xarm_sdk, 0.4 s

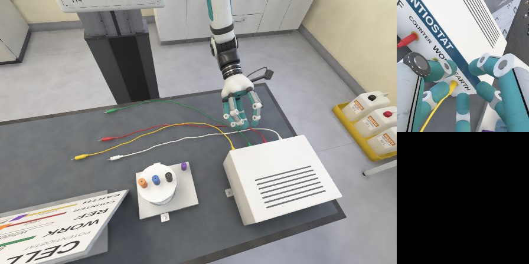R 600 385 988, 89 9 -45, 9 -100 -3, 34, tips 0 -25 146, 24 -8 147, 15 20 146, -14 20 147, -24 -8 146. Base. Camera 853 133 1444, -48 18 -86, 25 97 6
arm.set_servo_cartesian([599.6, 385.0, 987.8, -176.2, -62.9, 1.8])
arm.set_gripper_position(181)
arm.move_thumb(0.0, -24.9, 146.4)
arm.move_index(23.9, -8.0, 146.7)
arm.move_middle(14.6, 20.0, 146.4)
arm.move_ring(-14.5, 20.2, 146.7)
arm.move_little(-23.7, -7.6, 146.3)
base.move(0.0, 0.0, 0.0)

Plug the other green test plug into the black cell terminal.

arm.set_servo_cartesian([571.4, 332.6, 984.1, -205.1, -43.1, 51.3])
arm.set_gripper_position(182)
arm.move_thumb(0.0, -25.0, 146.4)
arm.move_index(23.6, -8.0, 146.6)
arm.move_middle(14.8, 20.0, 146.4)
arm.move_ring(-13.8, 19.9, 146.7)
arm.move_little(-23.2, -7.5, 146.3)
